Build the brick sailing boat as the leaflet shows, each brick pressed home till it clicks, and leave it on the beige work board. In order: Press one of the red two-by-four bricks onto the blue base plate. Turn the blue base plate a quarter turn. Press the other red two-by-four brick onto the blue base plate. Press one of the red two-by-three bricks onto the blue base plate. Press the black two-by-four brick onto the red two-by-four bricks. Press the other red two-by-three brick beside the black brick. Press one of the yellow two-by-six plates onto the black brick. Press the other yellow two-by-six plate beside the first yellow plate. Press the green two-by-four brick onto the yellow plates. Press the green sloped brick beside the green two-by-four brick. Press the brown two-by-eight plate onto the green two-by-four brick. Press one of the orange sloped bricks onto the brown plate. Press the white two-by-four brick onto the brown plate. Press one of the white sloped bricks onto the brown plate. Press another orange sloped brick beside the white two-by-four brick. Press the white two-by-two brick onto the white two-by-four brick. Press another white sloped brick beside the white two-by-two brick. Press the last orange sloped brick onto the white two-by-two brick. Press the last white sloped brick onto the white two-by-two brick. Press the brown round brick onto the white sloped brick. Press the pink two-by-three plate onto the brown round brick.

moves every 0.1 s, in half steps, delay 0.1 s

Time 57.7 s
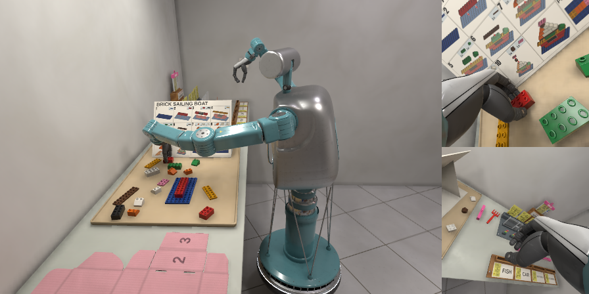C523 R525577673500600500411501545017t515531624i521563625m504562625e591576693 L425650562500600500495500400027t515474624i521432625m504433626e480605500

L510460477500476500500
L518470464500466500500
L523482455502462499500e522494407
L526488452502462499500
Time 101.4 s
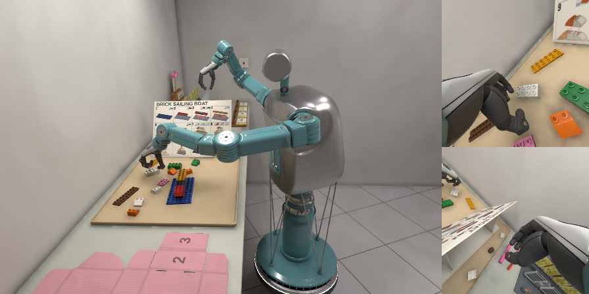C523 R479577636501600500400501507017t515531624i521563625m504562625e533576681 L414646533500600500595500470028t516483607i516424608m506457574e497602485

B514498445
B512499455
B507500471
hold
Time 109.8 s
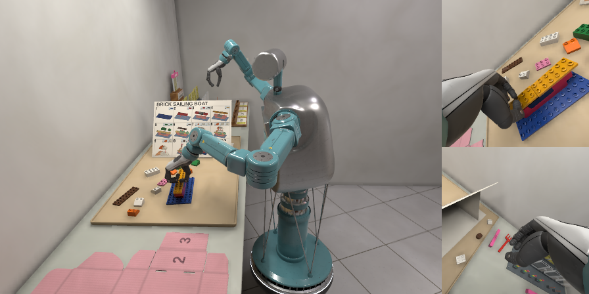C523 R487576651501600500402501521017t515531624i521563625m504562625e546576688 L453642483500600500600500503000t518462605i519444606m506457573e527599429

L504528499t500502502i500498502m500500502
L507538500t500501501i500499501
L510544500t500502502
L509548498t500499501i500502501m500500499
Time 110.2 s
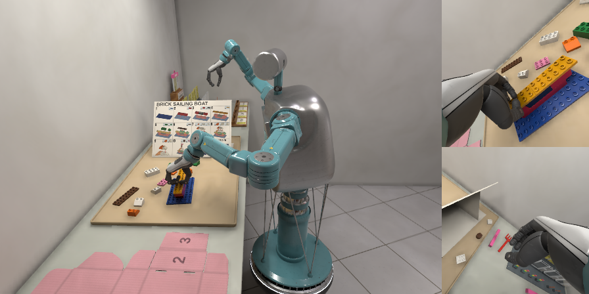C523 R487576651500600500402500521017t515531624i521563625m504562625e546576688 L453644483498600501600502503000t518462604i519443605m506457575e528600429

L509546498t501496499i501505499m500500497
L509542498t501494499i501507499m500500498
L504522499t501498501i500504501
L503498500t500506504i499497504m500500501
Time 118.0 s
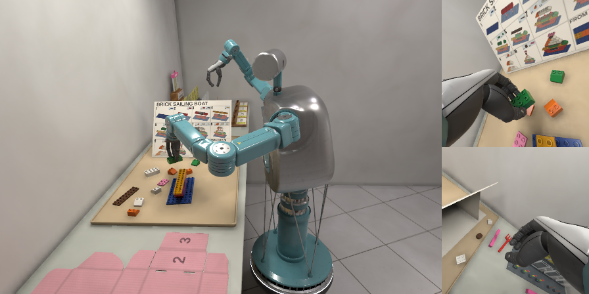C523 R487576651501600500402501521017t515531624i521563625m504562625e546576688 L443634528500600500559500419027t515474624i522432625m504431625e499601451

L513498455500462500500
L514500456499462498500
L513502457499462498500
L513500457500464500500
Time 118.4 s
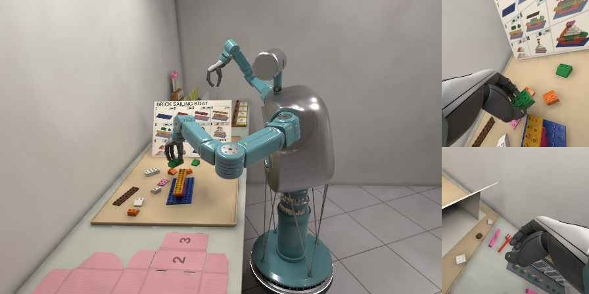C523 R487577651501600500402501521017t515531624i521563625m504562625e546576688 L445634519500600500579500439027t515474624i522432625m504431625e506599444

L514500456500464500500
L513500455500462500500
L513500455500462500500
L514500456500464500500
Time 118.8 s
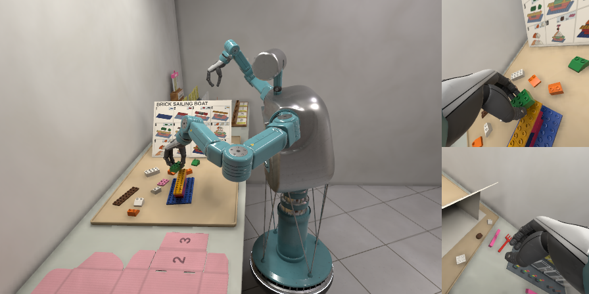C523 R487576651501600500402501521017t515531624i521563625m504562625e546576688 L448634509500600500593500463027t515474624i522432625m504431625e511599439

L513500457499464498500
L513500457499462498500
L513500457500464500500
L512500460500470500500
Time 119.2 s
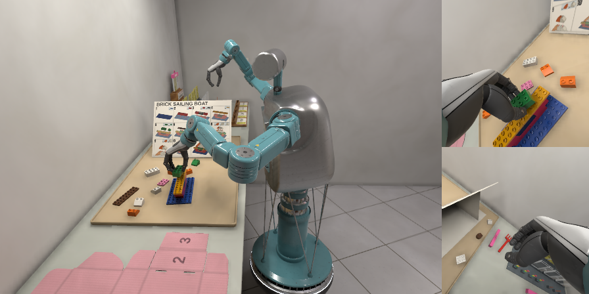C523 R487576651501600500402501521017t515531624i521563625m504562625e546576688 L451634500500600500600500491027t515474624i522432625m504431625e516598436

L510500467500478500500
L505500484
L501500494499498498500
hold
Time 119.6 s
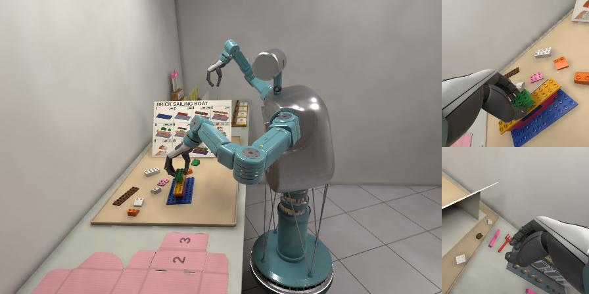C523 R487576651501600500402501521017t515531624i521563625m504562625e546576688 L453634494500600500600500504027t515474624i522432625m504431625e518598434

L500500500500500500500
hold
L500502500
L500510503497498500500
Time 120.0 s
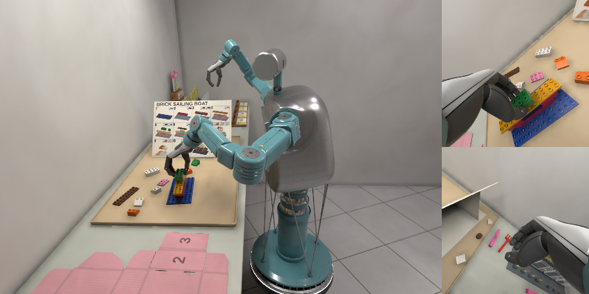C523 R487576651501600500402501521017t515531624i521563625m504562625e546576688 L453634494500600500600500504027t515474624i522432625m504431625e518598434

L500516503496498501500
L498516501
L500512500
L500508500
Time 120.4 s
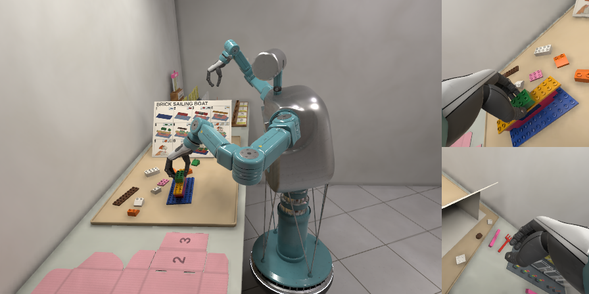C523 R487576651501600500402501521017t515531624i521563625m504562625e546576688 L453637494500600498600501505027t515474624i522432625m504431625e517599435

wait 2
L500504500t501493498i499505499m500503499
L500506500t500499500i500500501m500501500
Lt500501500i500499500m500499500
Lt500501500i500498500m500498500
Lt500502500i500498499m500497500
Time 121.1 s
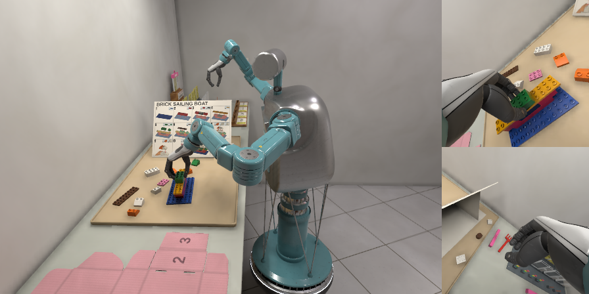C523 R487576651501600500402501521017t515531624i521563625m504562625e546576688 L452637494499600498600501505030t515475624i521431626m504431625e517599435

L500500500t500503500i500497500m500497500
L500492500t500505500i500495500m500496500
L502482499i500497500
L500472497503502500500i500498500e503484498
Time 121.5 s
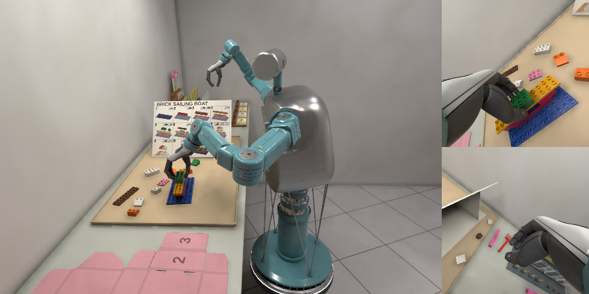C523 R487576651501600500402501521017t515531624i521563625m504562625e546576688 L453637494500600498600501505037t515479624i521427625m504427625e517599435

L502468496504502499500t500496500i500503500m500503500e505482496
L500480497t500489500i500508500m500509500
Lt500487500i500511500m500512500
Lt500488500i500511500m500512500
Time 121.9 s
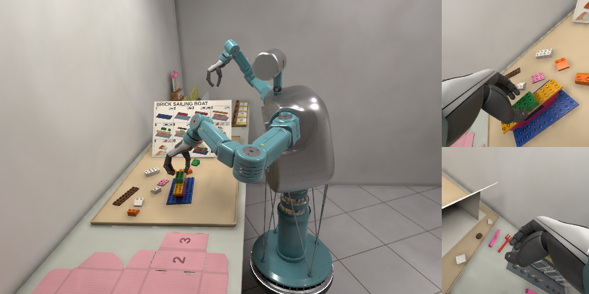C523 R487576651501600500402501521017t515531624i521563625m504562625e546576688 L453632494500600500600500504028t515474624i521431625m504431625e518597434

Lt501497499i500503499m500501499
Lt502485495i499510497m500505498
Lt500498500i500504500m500504500
Li500501501m500503501
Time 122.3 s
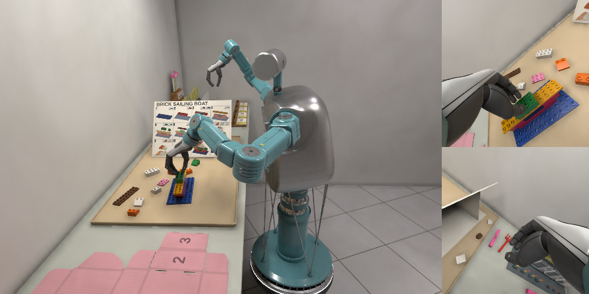C523 R487576651501600500402501521017t515531624i521563625m504562625e546576688 L453632494500600500600500504007t516462622i521441624m504439624e518597434

Lt499503502i500500502m500502501
Lt501490497i499506498m500504499
L500502500t500499500i500501500m500501500
L500506500t500502501
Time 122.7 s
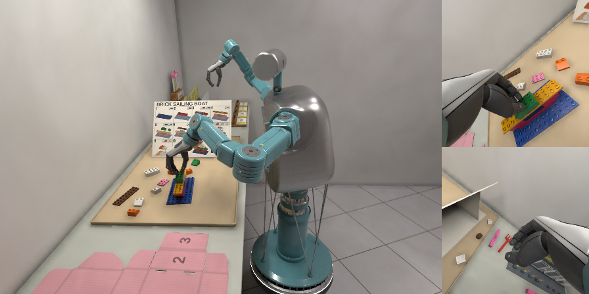C523 R487576651501600500402501521017t515531624i521563625m504562625e546576688 L453632494500600500600500504000t516459623i520445624m504443625e518597434

L500514500
L503526500i500499501
L507540500t500501500
L510548500
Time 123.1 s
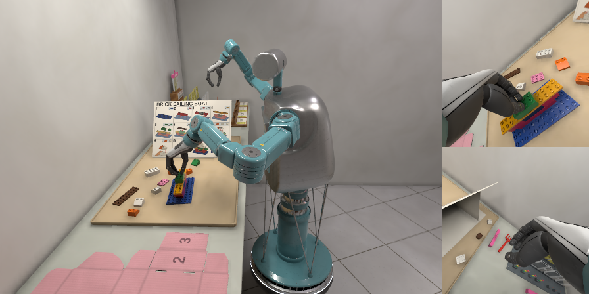C523 R487576651500600500402500521017t515531624i521563625m504562625e546576688 L452633494498600500600502504006t515464624i521443625m504443625e519598434

L512552499
L512554499
L509548498t500503500i501494501m500495501
L507530500t500506500i501490502m500491502
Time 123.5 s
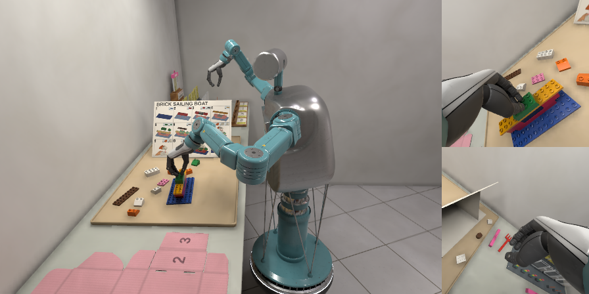C523 R487577651500600500402500521017t515531624i521563625m504562625e546576688 L452634494495600501600505504005t515464624i521445624m504444624e520598433

L503506500t500506500i501489502m500490502
L500486500t500503500i501489502m500491502
L497470500i501490502m500493502
L501472502i500499500m500500501
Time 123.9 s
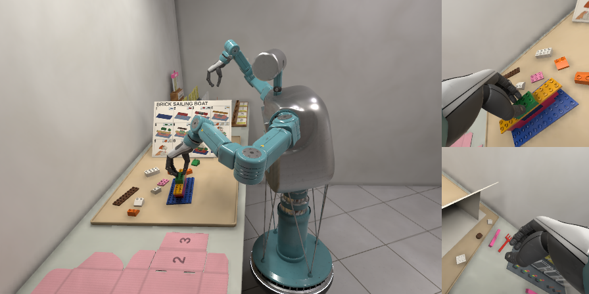C523 R487577651501600500402501521017t515531624i521563625m504562625e546576688 L453632494500600500600500504020t515469624i522434626m504435626e518597434

Li499504499m500503499
Lm500504499
hold
L498498501t500504500i500497500m500497500
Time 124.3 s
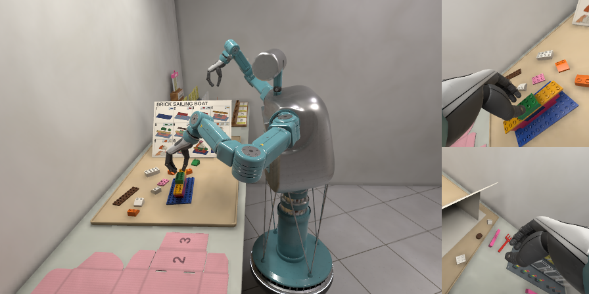C523 R487576651501600500402501521017t515531624i521563625m504562625e546576688 L453629494500600500600500504018t515469624i521437625m504437625e518596434

L500486507500502500500t500509500i500491500m500491500
L502478519500506500500t500513500i500487500m500487500
L508490550500514500500
L512508581500520500500e459500529
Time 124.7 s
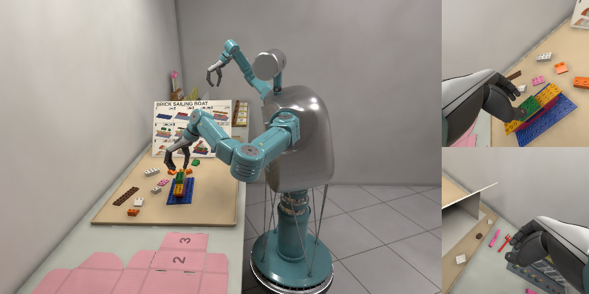C523 R487576651501600500402501521017t515531624i521563625m504562625e546576688 L453626497500600500600500500037t515479624i521427625m504427625e514596437

L514522600500524500500e449504542
L516528606500526500500e445510550
L517530608500528500500e444514556
L516530606500528500500
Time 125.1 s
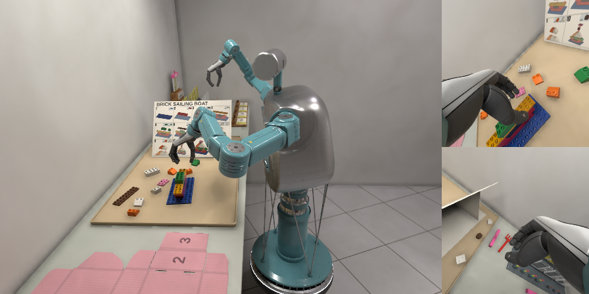C523 R487576651501600500402501521017t515531624i521563625m504562625e546576688 L457631518500600500598500482044t515483624i521424625m504424625e503598447

L515528607500526500500
L516528606502526499500
L516526596503524500500
L512524581501522502500
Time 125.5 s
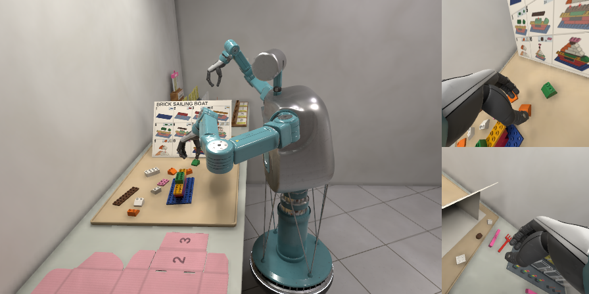C523 R487576651501600500402501521017t515531624i521563625m504562625e546576688 L460637541500600500593500463044t515483624i521424625m504424625e493602462

L509518561500516500500e479506544
L506512544500510500500e486500531
L504506522
L502502506
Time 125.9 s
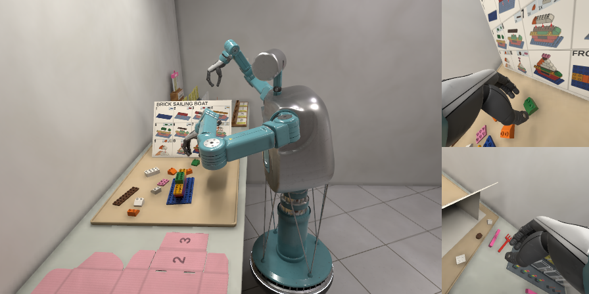C523 R487576651501600500402501521017t515531624i521563625m504562625e546576688 L462641553500600499588500453044t515483624i521424625m504424625e489603469

hold
hold
L500520500
L500542500
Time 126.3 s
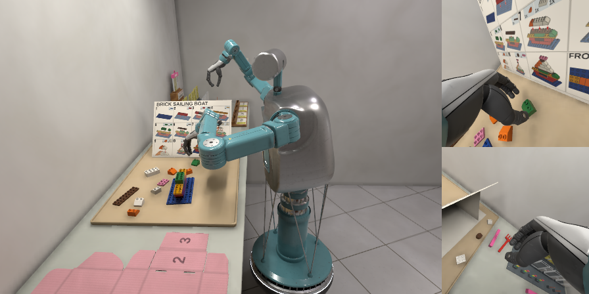C523 R487576651501600500402501521017t515531624i521563625m504562625e546576688 L462642554500600500588500453044t515483624i521424625m504424625e489604469

L499546498
L498536501t500497500i500502500m500503500
L500528500t500495500i500504500m500505500
L500520500t500495500i500504500m500505500
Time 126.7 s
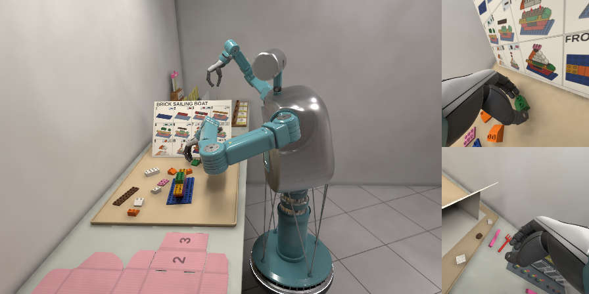C523 R487576651501600500402501521017t515531624i521563625m504562625e546576688 L462651554500600500588500453040t515481624i521425625m504426625e490608469

L500512500t500495500i500504500m500505500
Lt500496500i500504500m500505500
Lt500496500i500504500m500505500
L500500500t500496500i500504500m500505500
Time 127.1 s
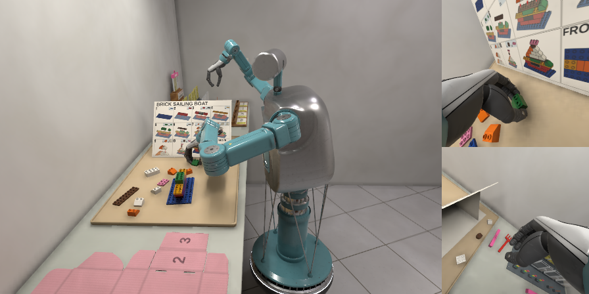C523 R487576651500600500402501521017t515531624i521563625m504562625e546576688 L462652554500600500588500453031t515477624i521430625m504432626e490609469

Lt501500500i500504500m500501500
Lt500501500i500504501
Lt500496499i500501500m500502499
L500496500500498500500t501489498i500503499m500504499
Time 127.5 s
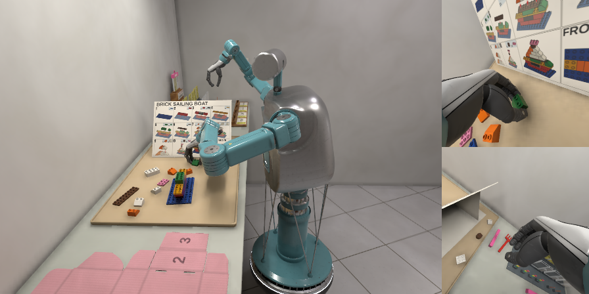C523 R487576651501600500402501521017t515531624i521563625m504562625e546576688 L462652554500600500588500453030t515477625i521433626m504433626e490609469

L500478500t501483496i500506497m500506498
L500452497502496499500i500508497
L499428486500490500500i500509498m500507498e495458494
L497416470500486500500e499448486
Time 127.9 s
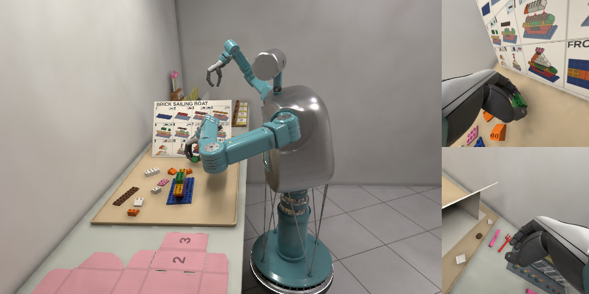C523 R487576651501600500402501521017t515531624i521563625m504562625e546576688 L462643552500600500590500457027t515474624i521433625m504433626e490604469

L493426445500484500500
L492446420500482500500
L488470403500482500500
L488488396500484500500
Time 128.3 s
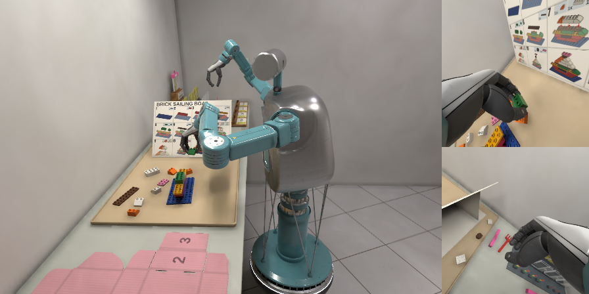C523 R487576651501600500402501521017t515531624i521563625m504562625e546576688 L460630537500600501595501469027t515475624i521433625m504433626e495598458

L489498395499484498500
L489500395499482498500e560494431
L488502396500482500500e566492434
L487500394498484501500e568494440
